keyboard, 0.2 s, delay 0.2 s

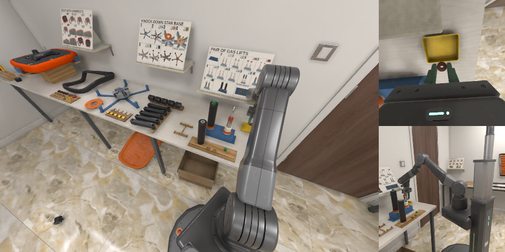R 436 654 662, 0 100 0, 91 0 -42, 25. Base. Camera 744, 0 72 70, 100 0 0

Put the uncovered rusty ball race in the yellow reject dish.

> d2 f5 w6 i2 l1 x6
